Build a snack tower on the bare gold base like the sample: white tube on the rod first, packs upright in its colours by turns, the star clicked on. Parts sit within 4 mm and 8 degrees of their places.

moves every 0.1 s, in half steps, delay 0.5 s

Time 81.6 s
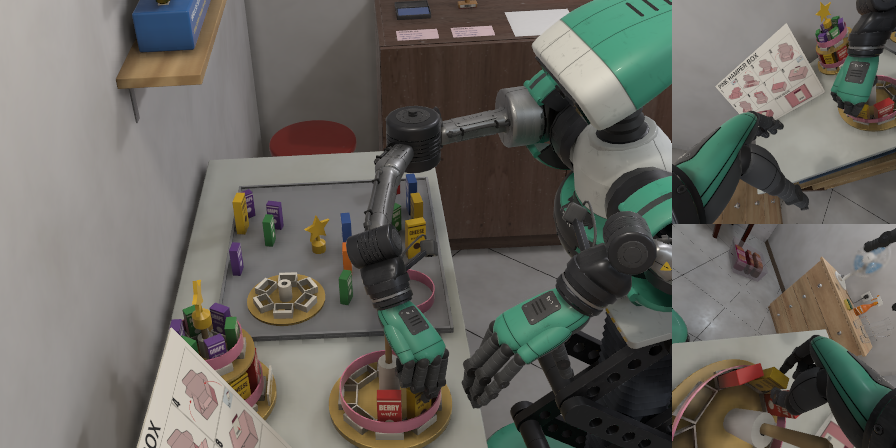C535 R515728472486598489565501424013t515527624i515566625m506544574r490540566l479539560e523682575 L543687434500600500599500514096t515512623i521394624m504394625r487393622l472396602e640677418

R494390505502502501500e508440496
R478392522502514501500e504440514
R459406544501526498500e501442538
R436434568501540496500
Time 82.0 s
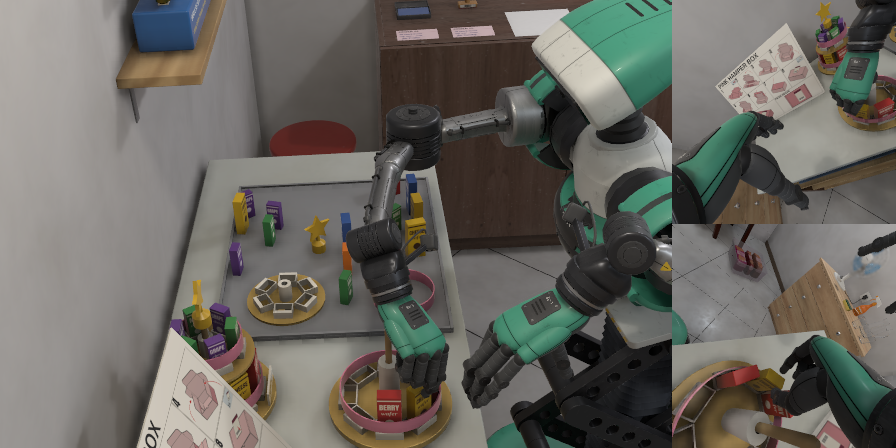C535 R515724472486598489565501424013t515527624i515566625m506544574r490540566l479539560e523681575 L543687434500600500599500514096t515512623i521394624m504394625r487393622l472396602e640677418

R425456583501548496500
R420474592501552496500
R422484593501552496500e503482583
R424494593501552496500e508484580
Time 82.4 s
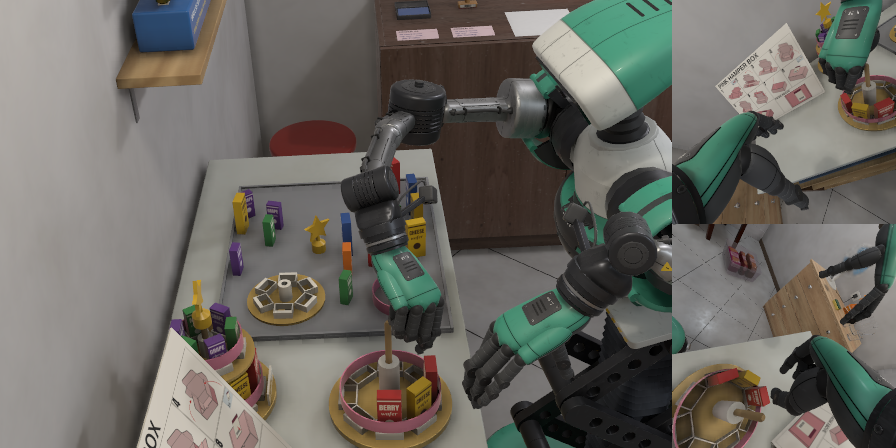C535 R512703475485598491560502420013t515527624i515566625m506544574r490540566l479539560e523669575 L543688434500600500599500514096t515512623i521394624m504394625r487393622l472396602e640677418

R426498594501552496500e512486575
R429502597501552496500e513494571
R431506598501552498500e516494568
R433510598499552497500e519494565
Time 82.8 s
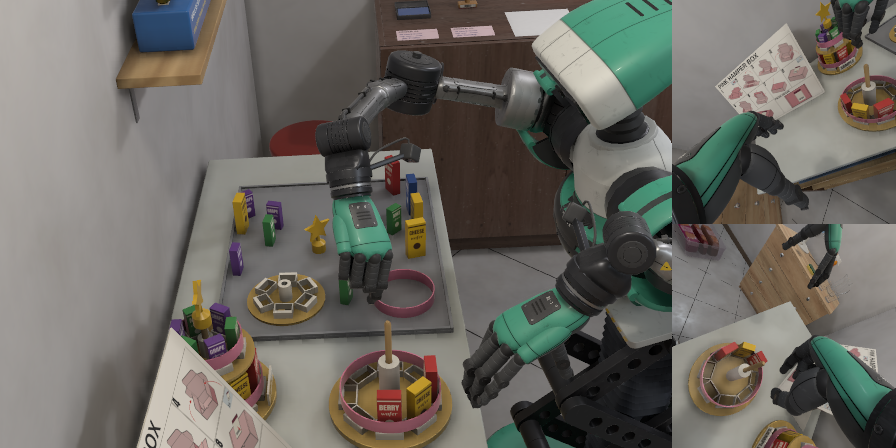C535 R496694493486599496529501404013t515527624i515566625m506544574r490540566l479539560e523663591 L543687434500600500599500514096t515512623i521394624m504394625r487393622l472396602e640677418

R437510600499550497500e521494559
R440512603499550497500e520498555
R440516603499552497500e523502553
R442516603499552497500e523500547
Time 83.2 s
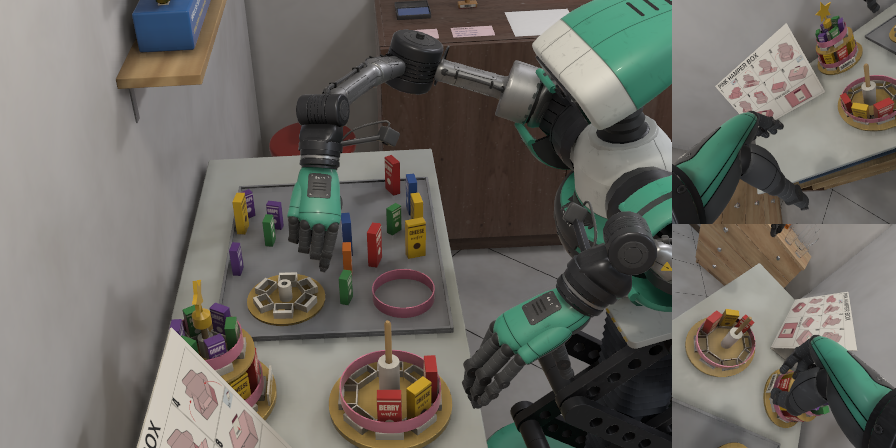C535 R481694513489599501492501400013t515527624i515566625m506544574r490540566l479539560e525660607 L543688434500600500599500514096t515512623i521394624m504394625r487393622l472396602e640677418

R445520606499552497500e520504542
R449522608499552497500e521506540
R451522608499552497500e523506539
R452522611498552499500e523502534
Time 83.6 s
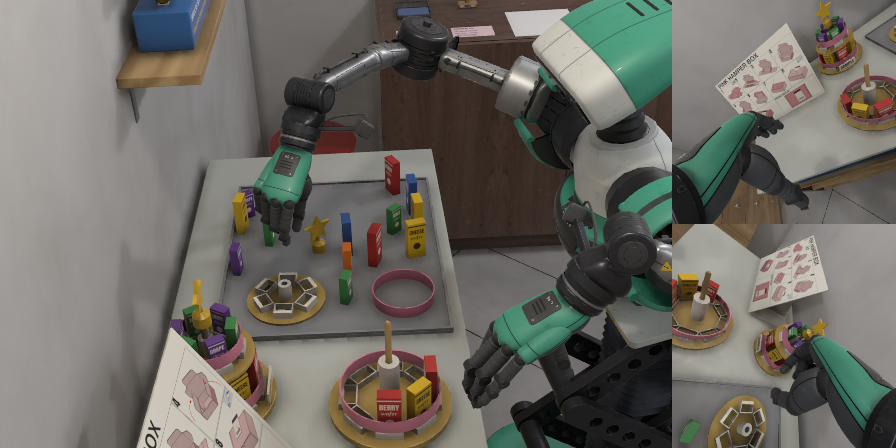C535 R468697534492600504456500410013t515527624i515566625m506544574r490540566l479539560e529660620 L543687434500600500599500514096t515512623i521394624m504394625r487393622l472396602e640677418

R454526611498552499500
R456530612498552499500
R460534613496552499500
R462534614496552499500e512514521
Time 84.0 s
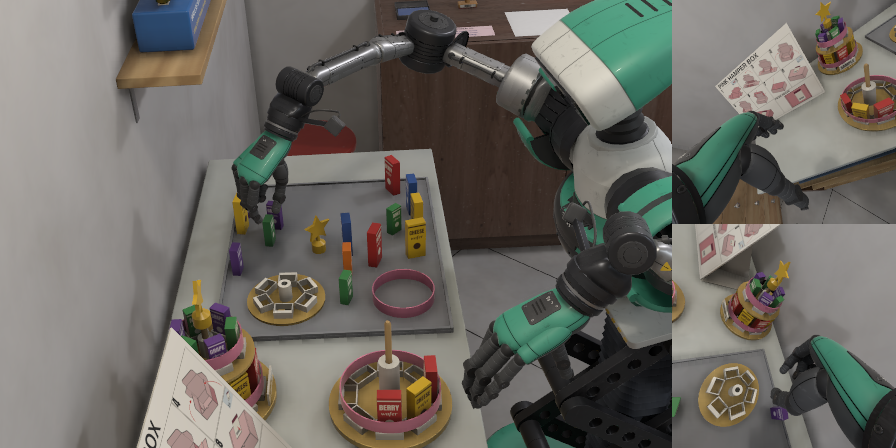C535 R456701556496600504426500433013t515527624i515566625m506544574r490540566l479539560e534661630 L543687434500600500599500514096t515512623i521394624m504394625r487393622l472396602e640678417

R463536616498552499500e512510516
R469540612497550501500e508510513
R474546603497544501500e503512509
R482546576500532500500e504516508
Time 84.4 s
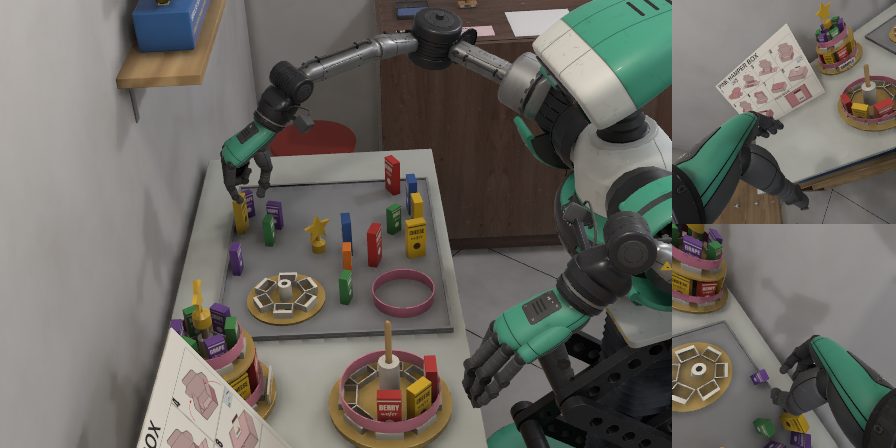C535 R446707580498600503406499465013t515527624i515566625m506544574r490540566l479539560e538663637 L543687434500600500599500514096t515512623i521394624m504394625r487393622l472396602e640677418

R490542545500520500500e499512502
R495528517e499512502
Re500504500
R503504499502500501500
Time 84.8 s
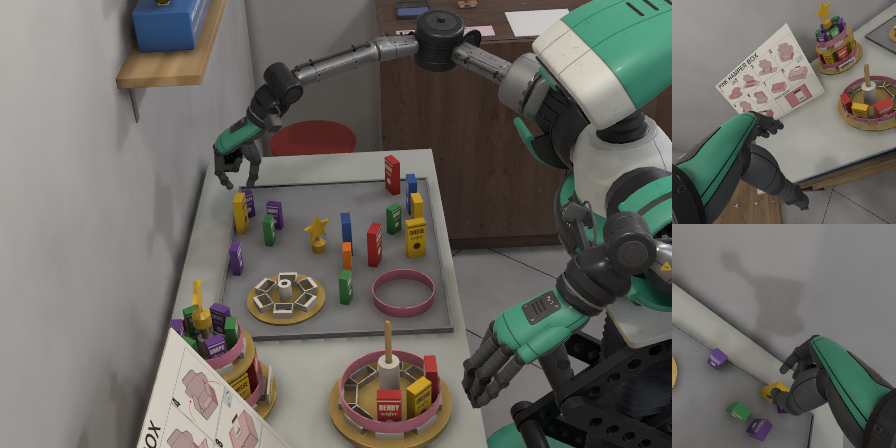C535 R439715603500600499400500502013t515527624i515566625m506544574r490540566l479539560e540665641 L543687434500600500599500514096t515512623i521394624m504394625r487393622l472396602e640677418

hold
hold
hold
hold
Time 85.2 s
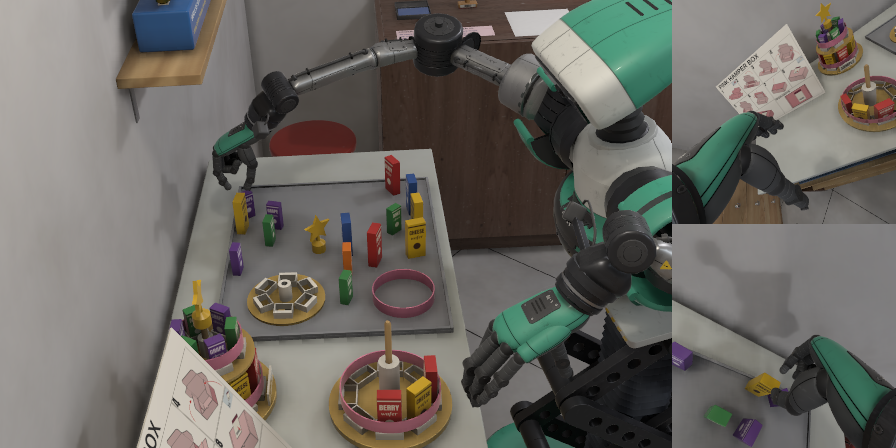C535 R436722612500600499401500514013t515527624i515566625m506544574r490540566l479539560e540668642 L543687434500600500599500514096t515512623i521394624m504394625r487393622l472396602e640677418

R500506500
R500512500
R499518502
R499520502
R500522500
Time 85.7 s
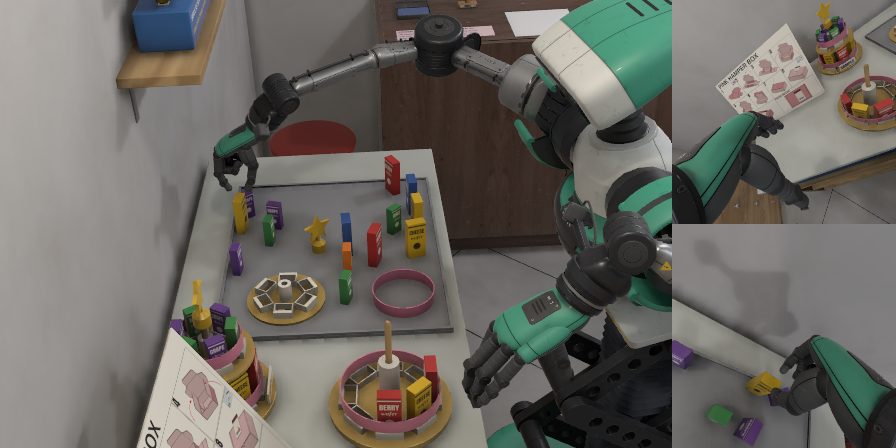C535 R437722612499600499401499514013t515527624i515566625m506544574r490540566l479539560e540668642 L543687434500600500599500514096t515512623i521394624m504394625r487393622l472396602e640677417

R501522498
R500518500
R500512500
R500506500
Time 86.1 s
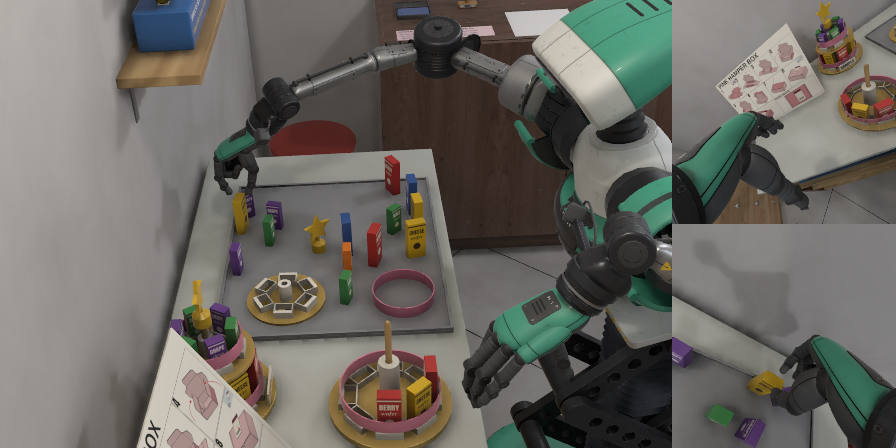C535 R436725612499600499401499514013t515527624i515566625m506544574r490540566l479539560e540669642 L543687434500600500599500514096t515512623i521394624m504394625r487393622l472396602e640677418

hold
hold
hold
Rt502503501i501498500
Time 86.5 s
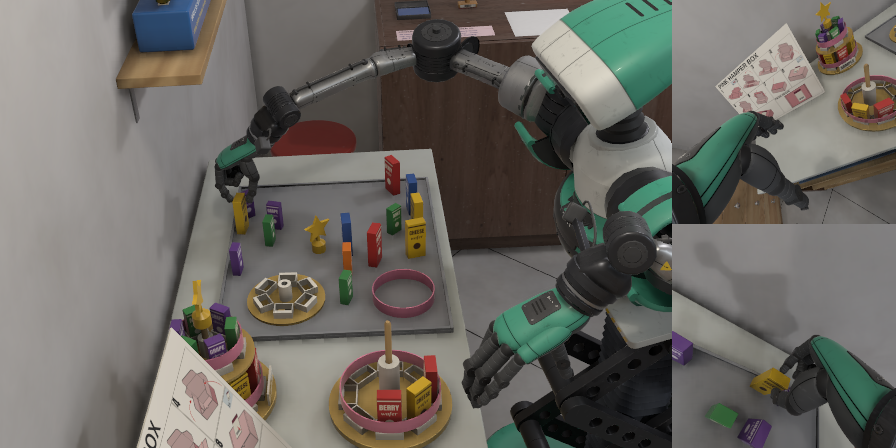C535 R436729612499600499401499514013t515527624i515566625m506544574r490540566l479539560e539671642 L543687434500600500599500514096t515512623i521394624m504394625r487393622l472396602e640677418

Ri502495499
Rt503504501
Rt502505500i502495499
Ri501495499
Rt501505499i501495499
Rt501506499i501495499
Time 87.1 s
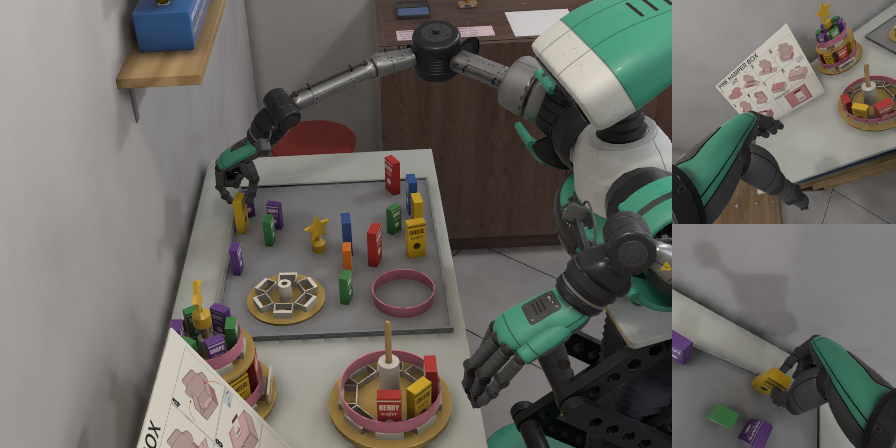C535 R436730612499600499401499514012t516528625i516565625m506544574r490540566l479539560e539671642 L543687434500600500599500514096t515512623i521394624m504394625r487393622l472396602e640677418

hold
Rt501507498
hold
hold
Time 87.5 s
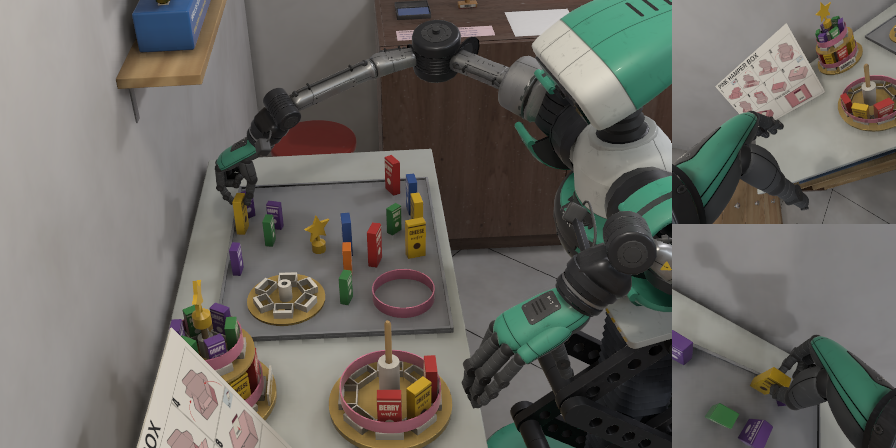C535 R436730612499600499401499514006t518531625i518561624m506544574r490540566l479539560e539671642 L543687434500600500599500514096t515512623i521394624m504394625r487393622l472396602e640677418

R501472498
R504444493e503476499
R513422464500494500500
R528418433500488500500
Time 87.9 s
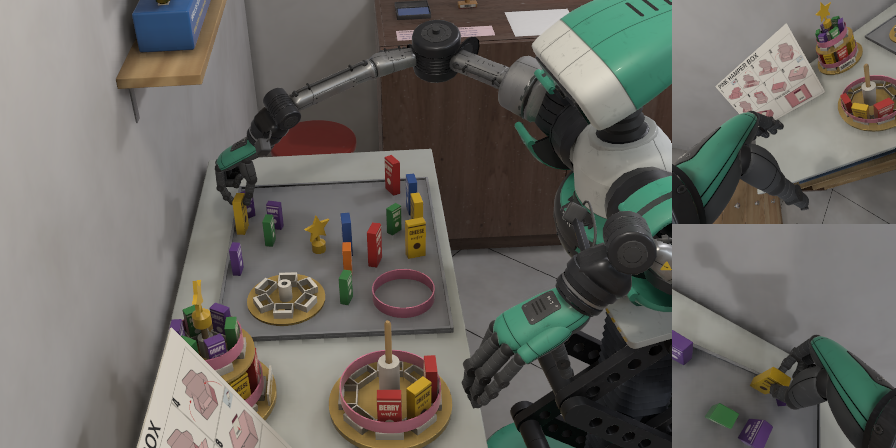C535 R436730612499600499401499514005t519532625i519561625m506544574r490540566l479539560e539671642 L543687434500600500599500514096t515512623i521394624m504394625r487393622l472396602e640677418

R538428407500482500500
R543446392500480500500e498470487
R545462384501480498500
R548470383499480497500
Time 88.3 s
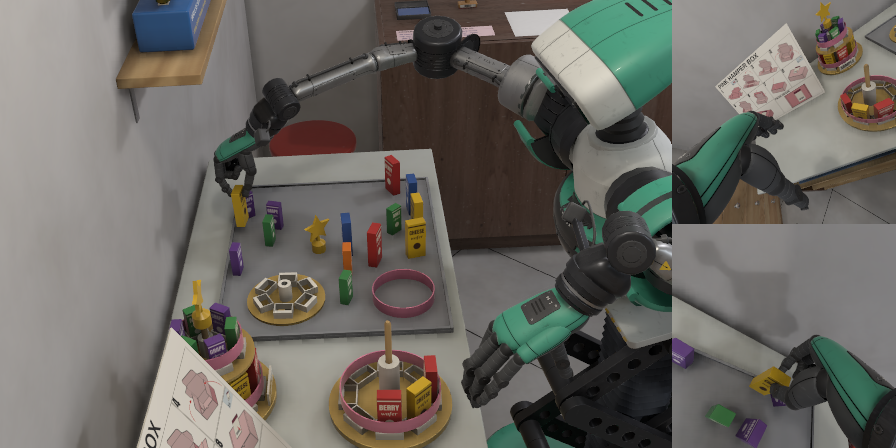C535 R437723611499600499401499514005t519532625i519561625m506544574r490540566l479539560e540669642 L543687434500600500599500514096t515512623i521394624m504394625r487393622l472396602e640677418

R548478381499478497500
R549484379500478500500e481482467
R549488379500478500500e479478460
R549490379498478499500e479478455
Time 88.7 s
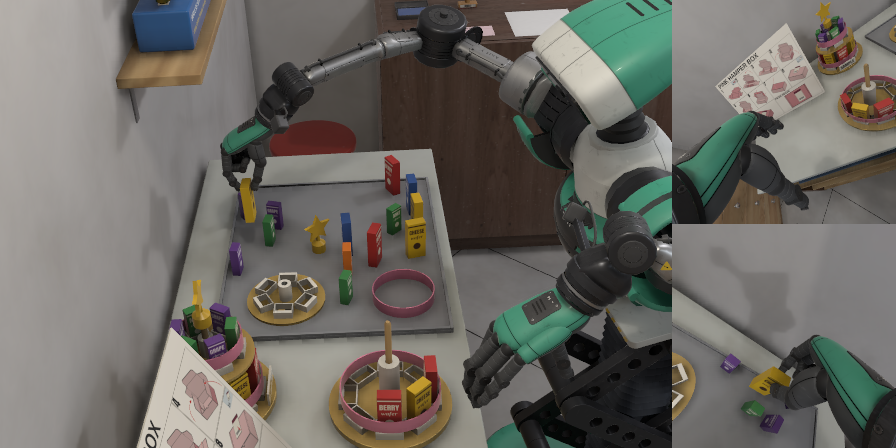C535 R445709591499600500400499501005t519532625i519561625m506544574r490540566l479539560e541663641 L543687434500600500599500514096t515512623i521394624m504394625r487393622l472396602e640677417

R549494379498476499500e478480451
R549498379500476500500
R547500379500478500500
R547502379498478499500
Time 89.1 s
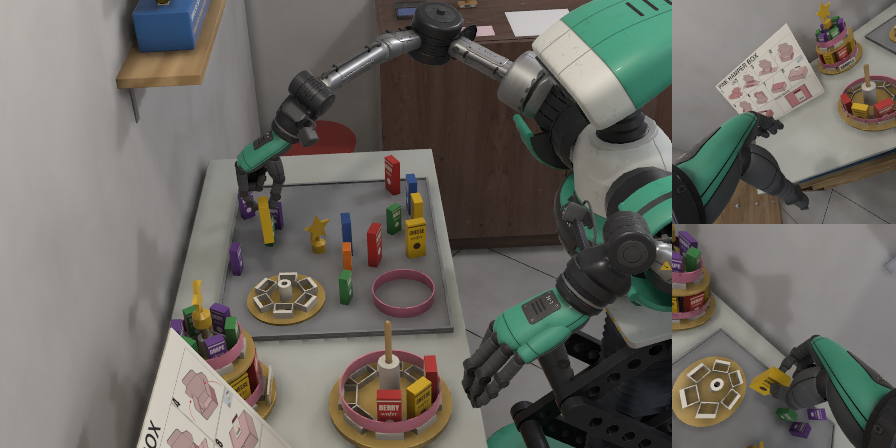C535 R455705566499600500401499486005t519532625i519561625m506544574r490540566l479539560e537659635 L543687434500600500599500514096t515512623i521394624m504394625r487393622l472396602e640677417

R549504379498478499500e479488428
R548506381500478500500
R548508381500478500500
R549512379500478500500e484506417
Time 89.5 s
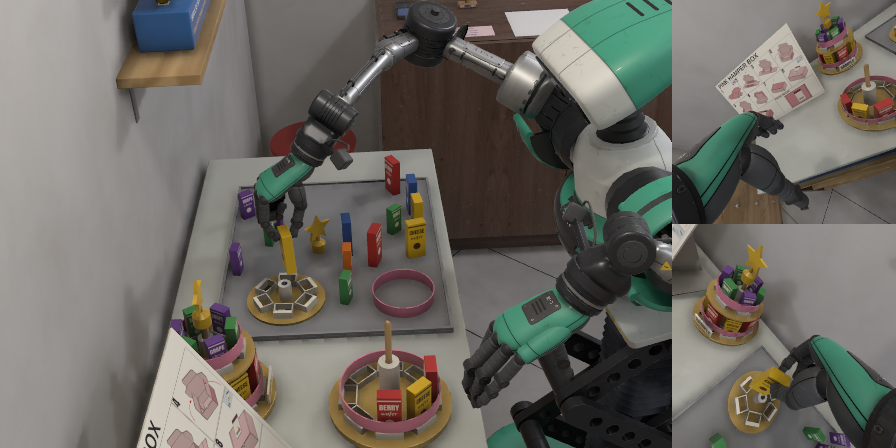C535 R466704540500600500405500469005t519532625i519561625m506544574r490540566l479539560e533655624 L543687434500600500599500514096t515512623i521394624m504394625r487393622l472396602e640677417

R548516381498478499500e488508412
R548520381498478499500e494510408
R547526385500480500500e498516407
R544534394500482500500e501524412
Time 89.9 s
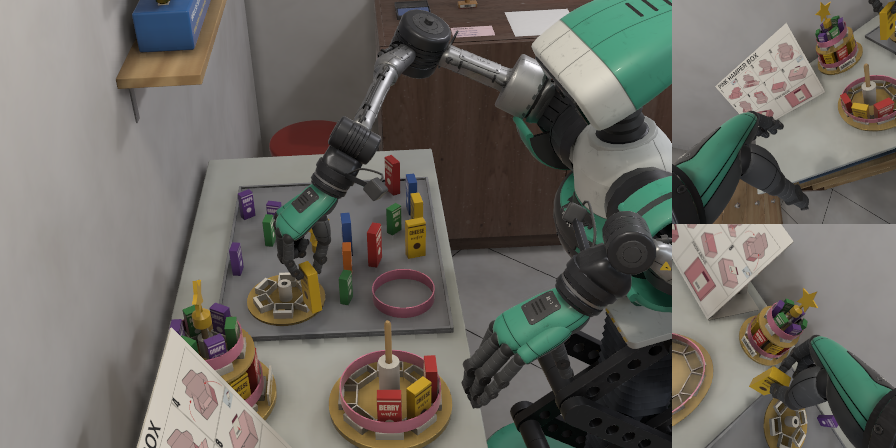C535 R476706515500600500411500455005t519532625i519561625m506544574r490540566l479539560e528653609 L543687434500600500599500514096t515512623i521394624m504394625r487393622l472396602e640678417

R531538424497486501500e503522438
R518542457497492501500
R505526483
R501510496500498500500
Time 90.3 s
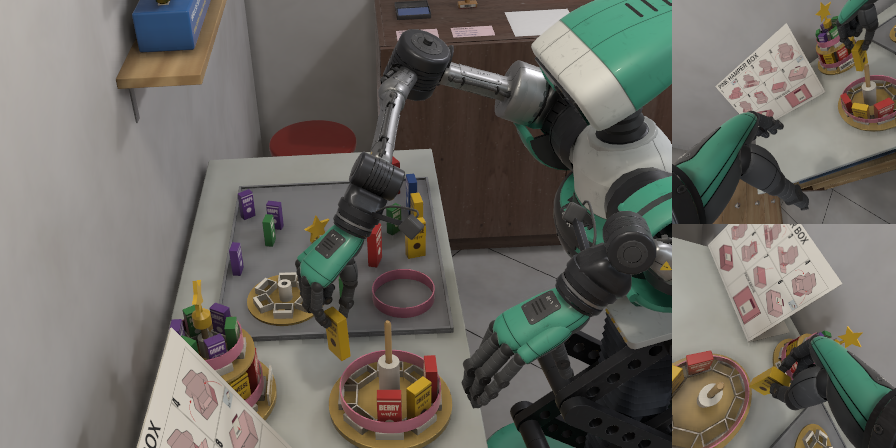C535 R487709490501600500419501441005t519532625i519561625m506544574r490540566l479539559e525655590 L543687434500600500599500514096t515512623i521394624m504394625r487393622l472396602e639678417

hold
R499498502
hold
R501504504497500503500
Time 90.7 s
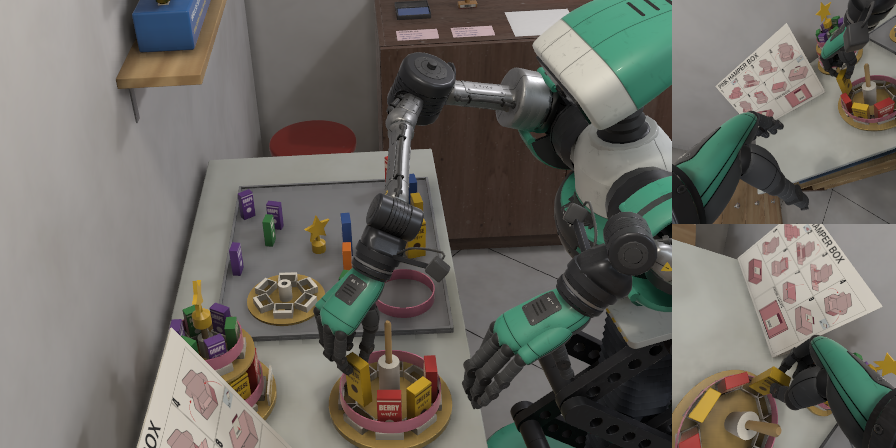C535 R493717476500600500425501434005t519532625i519561625m506544574r490540566l479539560e526659576 L543687434500600500599500514096t515512623i521394624m504394625r487393622l472396602e640677417

R503508505494500506500
R503512505
R502516501
R500522500
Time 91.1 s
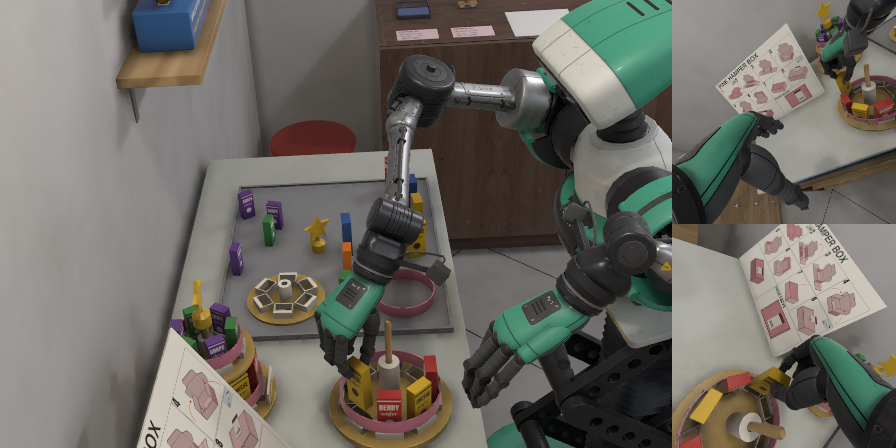C535 R493718475500600501425501434005t519532625i519561625m506544574r490540566l479539560e526660576 L543687434500600500599500514096t515512623i521394624m504394625r487393622l472396602e640677418

R500522500
R500518500
R500514500
R500514500499500502500
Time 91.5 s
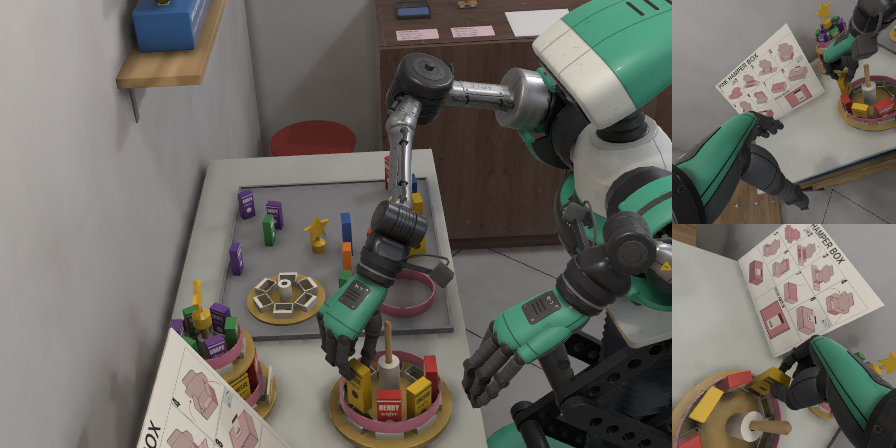C535 R493720476497600498425496434005t519532625i519561625m506544574r490540566l479539559e525660577 L543687434500600500599500514096t515512623i521394624m504394625r487393622l472396602e640677418

R500516500
R500518500
R500516500e499504496
R502510501e501498496
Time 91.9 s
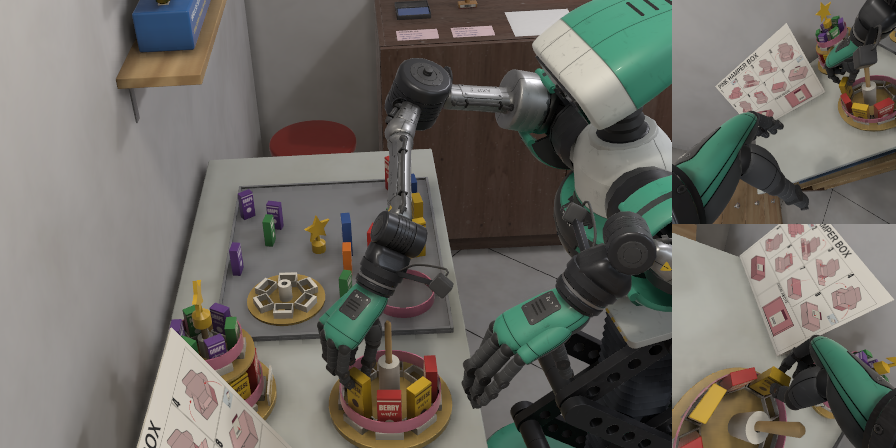C535 R493724476497600498425497434005t519532625i519561625m506544574r490540566l479539560e525662577 L543687434500600500599500514096t515512623i521394624m504394625r487393622l472396602e640677418

hold
hold
hold
Rt500501500i500496499
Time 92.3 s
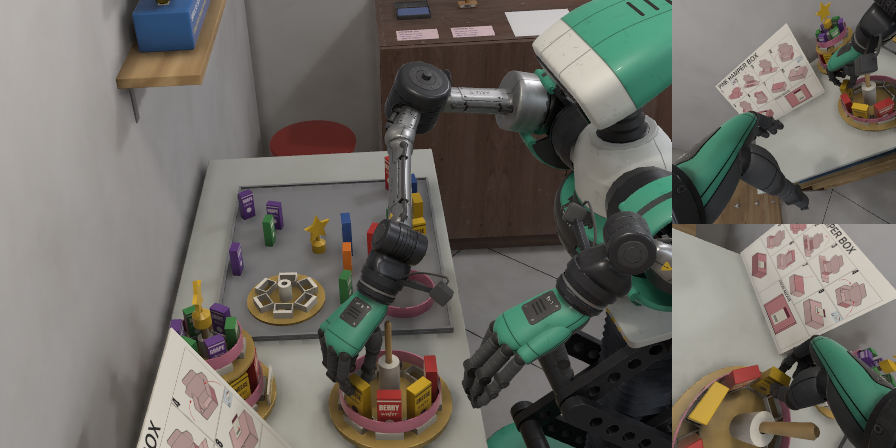C535 R492728476497600498425496434005t519532625i519561625m506544574r490540566l479539560e524664577 L543687434500600500599500514096t515512623i521394624m504394625r487393622l472396602e640677418

Ri500499500
Rt500499500i500501500
Ri500502500
Rt500498500i500502500
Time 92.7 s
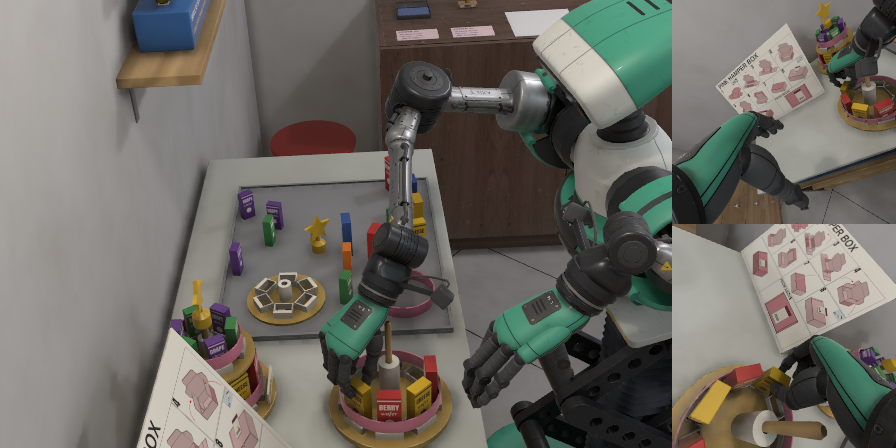C535 R493729476497600498425496434005t519532625i519561625m506544574r490540566l479539560e525663576 L543687434500600500599500514096t515512623i521394624m504394625r487393622l472396602e640677418

Rt500498500i500502500
Rt500493499i500506500
Rt498489499i498512500
Ri498510500
Rt497494500i497505500
hold
Ri499500500
hold
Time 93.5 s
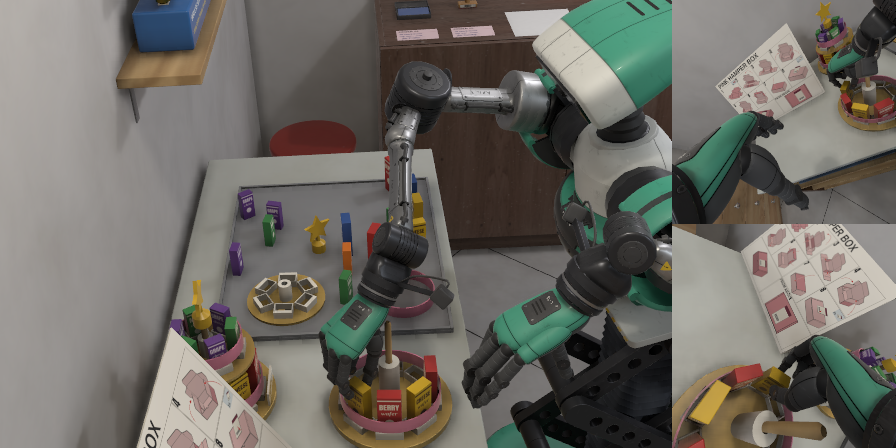C535 R493729476497600498425496434011t518528625i519565625m506544574r490540566l479539560e525663576 L543687434500600500599500514096t515512623i521394624m504394625r487393622l472396602e640677418

hold
R499498502
R499496502
R502490501
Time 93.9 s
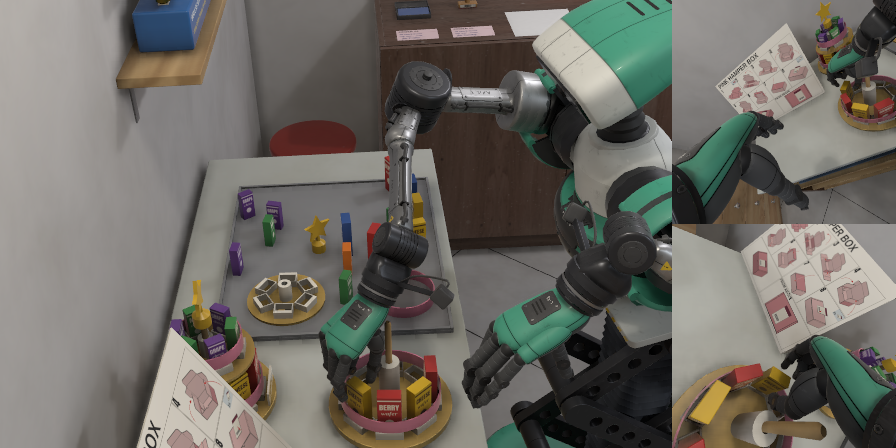C535 R493729476497600498425496434025t515519624i516574625m506544574r490540566l479539560e525663576 L543687434500600500599500514096t515512623i521394624m504394625r487393622l472396602e640677418

R502470501
R500444500
R499416502
R502398507500498500500e512458514
R509408537501492498500e507458544
R519432571501484498500e502468580
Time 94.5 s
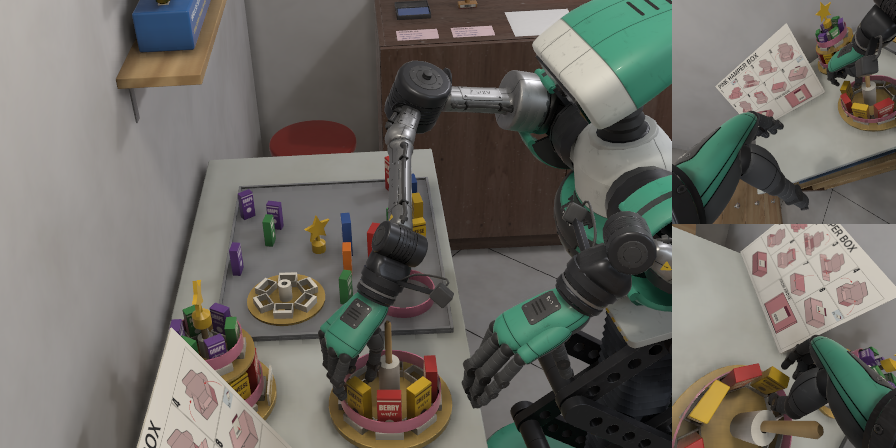C535 R493728476497600498425496434026t515518624i516574625m506544574r490540566l479539560e525663577 L543687434500600500599500514096t515512623i521394624m504394625r487393622l472396602e640677418

R527456601500478500500
R531478619501474498500
R530488623501472498500
R532498624503472499500e522520629
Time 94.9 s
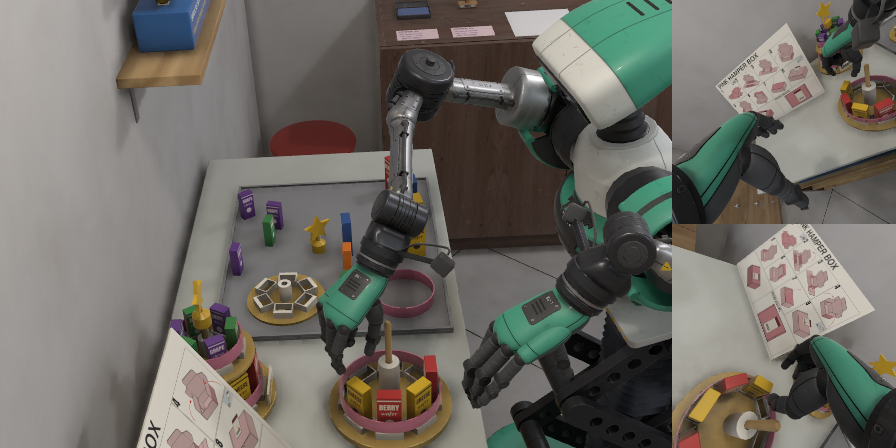C535 R493712477497600497425496434026t515519624i516574625m506544574r490540566l479539559e526657579 L543687434500600500599500514096t515512623i521394624m504394625r487393622l472396602e640677418

R534504624503472499500e535522627
R534506624503472497500
R534512624503472497500
R532514624501472496500
